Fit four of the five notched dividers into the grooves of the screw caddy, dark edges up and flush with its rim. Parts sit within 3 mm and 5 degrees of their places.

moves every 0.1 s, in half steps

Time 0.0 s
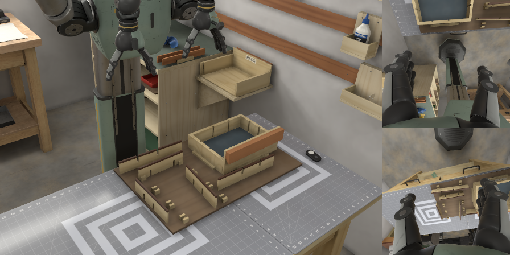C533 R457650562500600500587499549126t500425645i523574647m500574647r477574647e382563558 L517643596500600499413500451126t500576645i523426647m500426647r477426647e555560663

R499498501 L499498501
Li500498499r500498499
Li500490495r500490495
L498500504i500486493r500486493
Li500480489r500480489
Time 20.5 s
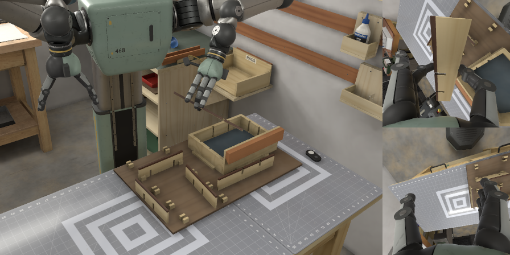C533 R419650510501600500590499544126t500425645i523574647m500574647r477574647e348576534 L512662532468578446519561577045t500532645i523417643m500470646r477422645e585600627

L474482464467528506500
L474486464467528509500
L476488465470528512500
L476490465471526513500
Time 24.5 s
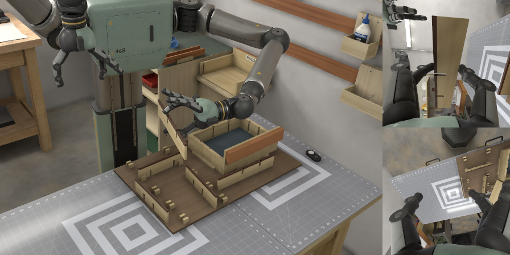C533 R433628505502600501591498542093t500442645i523602629m500552647r477602629e363559541 L491658500407502463502600499045t500532645i523417644m500470646r477422645e580635602

R556482480500502497500t500507500m500490500e561476495
R554496482502502496500t500508500m500489500
R554500482t500508500m500489500
R554500482500504497500t500509500m500488500
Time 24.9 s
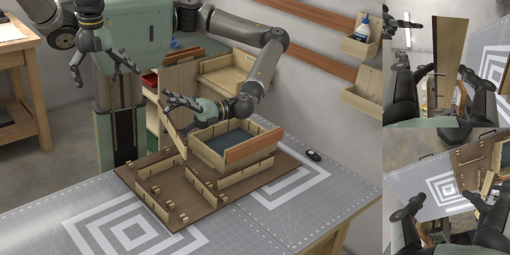C533 R446627500504600502591496541072t500449645i523602629m500539646r477602629e375556539 L490658500407502463502600499045t500532645i523417644m500470646r477422645e580634602

R556500483500504497500t500509500m500488500
R557498485500502497500t500509500m500488500
R557498485500502497500t500509500m500488500
R554498485500502497500t500509500m500495500
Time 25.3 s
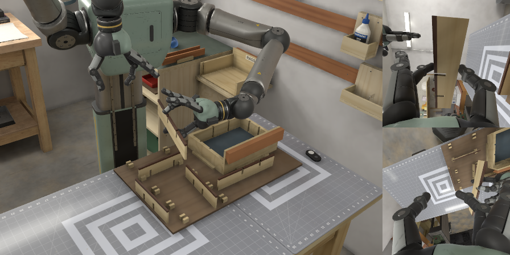C533 R459627496505600502592494539048t500459645i523602629m500525647r477602629e387556535 L491658500407502463502600499045t500532645i523417644m500470646r477422645e580634602

R554500482500502497500t500510500m500495500
R554500482500502497500t500511500m500498500
R554500482500502497500t500512500
R554498482500502497500t500502499m500497499e564506498
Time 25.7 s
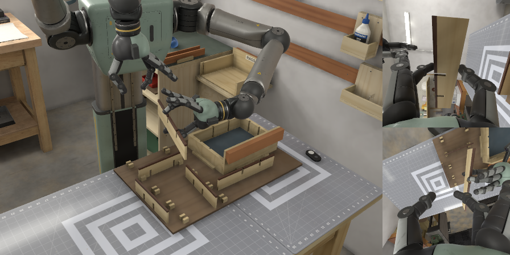C533 R471627492507600503592492537034t500471645i523602629m500522646r477602629e399557533 L491658500407502463502600499045t500532645i523417644m500470646r477422645e580634602

R556498483500504497500t500509498i500497503m500485496r500497503e566508501
R556498483500504497500t500503499i500501500m500500501r500501500e568512499
R554498482502502496500t500505500m500504501
R554500482
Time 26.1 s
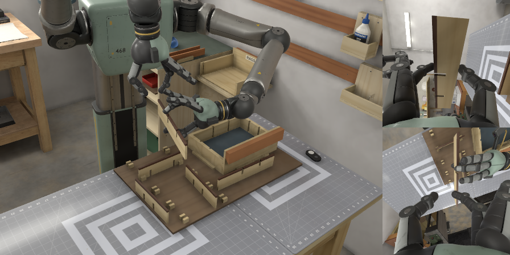C533 R484627487509600504593490535028t500475644i523602630m500520646r477602630e413559533 L491658500407502463502600499045t500532645i523417644m500470646r477422645e580634602

R554506482500502497500
R551512485
R544528486500502497500
R534546490
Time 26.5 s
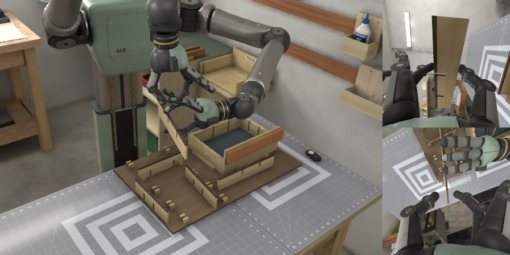C533 R495631484510599504593489534028t500476645i523602630m500522646r477602630e426564533 L491658500407501463502600499045t500532645i523417644m500470646r477422645e580634602

R519554493
R506552497499502499500
R499536501
R497518503
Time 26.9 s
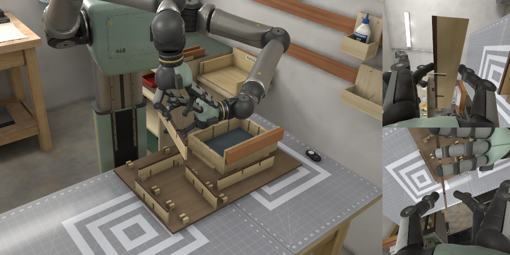C533 R497641483511599504594489533028t500476645i523602630m500522646r477602630e426569527 L491658500407502463502600499045t500532645i523417644m500470646r477422645e580634602

R497506503
hold
hold
hold
hold
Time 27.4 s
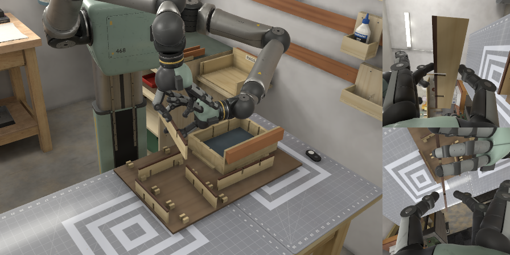C533 R498642483511599504594489533028t500476645i523602630m500522646r477602630e426570527 L491658500407501463502600499045t500532645i523417644m500470646r477422645e580634602

hold
hold
R494500503
R491500503
hold
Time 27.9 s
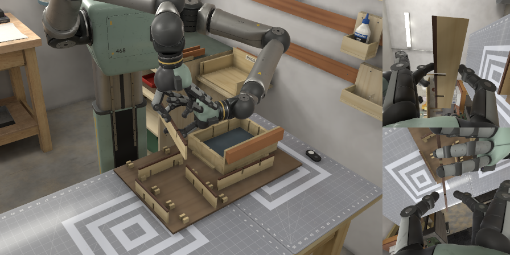C533 R497642483511599504594489533028t500476645i523602630m500522646r477602630e425570527 L491658500407501463502600499045t500532645i523417644m500470646r477422645e580634602

hold
hold
R497516500499496499500t500501500i500501499m500499500
R497534500t500504500m500495500
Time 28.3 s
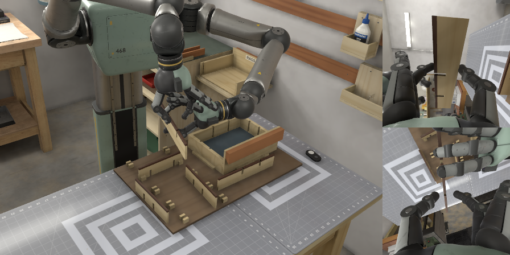C533 R497644483511599503593488535027t500477645i523601630m500522646r477602630e425570526 L491658500407501463502600499045t500532645i523417644m500470646r477422645e580634602

R496538501499498499500
R496530501t500504500m500495500
R496520501500498500500t500504500m500495500
R497514503t500504500m500495500
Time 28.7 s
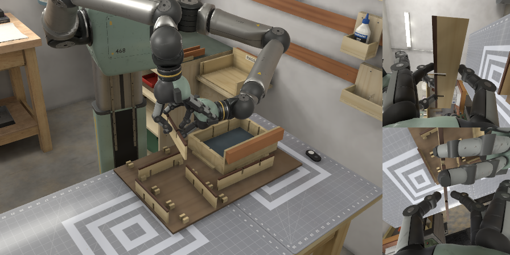C533 R497650482511599503593488536017t500481645i523601631m500516646r477602630e423573523 L491658500407502463502600499045t500532645i523417644m500470646r477422645e580634602

R498508504t500504500m500495500
Rt500504500m500495500
R496500501t500504500m500495500
R496502501t500504500m500495500
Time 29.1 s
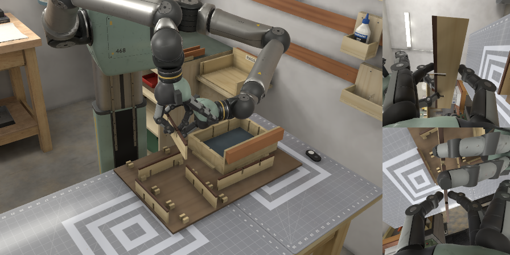C533 R497651482511599503593488536007t500486645i523601631m500510647r477602630e423574522 L491658500407501463502600499045t500532645i523417644m500470646r477422645e580634602

Rt500504500m500495500
Rt500504500m500495500
Rt500503499m500494497r500501499
Rt500511495i500499501m500481490r500498501
Rt500519490i500496503m500471481r500495504 Lt500493499i500496497m500511498
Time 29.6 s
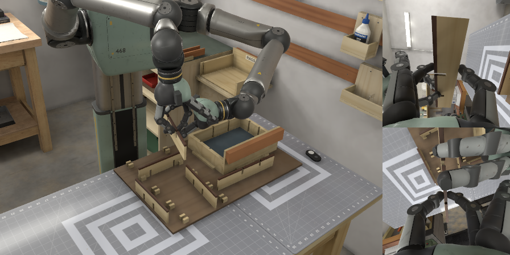C533 R497652482511599503593488536001t500488645i523601631m500507646r477600631e423574522 L491658500407501463502600499045t500532645i523417644m500470646r477422645e580634602

Rt500521488i500493506m500469479r500493505 Lt500498500i500498499m500504500
Rt500521489i500493505m500469480r500495504 L500498503t500501500i500499500m500499500
Ri500494505r500497502
Ri500493505r500499501 L500498503t500501500
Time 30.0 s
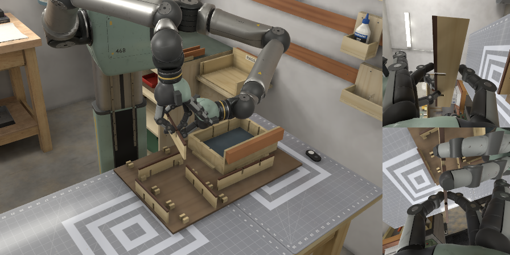C533 R497652482511599503593488536000t500489644i523593637m500506646r477591639e423574522 L491658500407501463502600499048t500534645i523417643m500468647r477422645e581634602

Ri500493504r500499501 L500498503t500501500m500499500
Ri500496503r500498501 L500498503t500503500i500497498m500497500r500496498
Ri500497502r500498501 L500498503t500507500i500492495m500493500r500489494
Ri500497502 L501500504t500508500i500487491m500493500r500484491
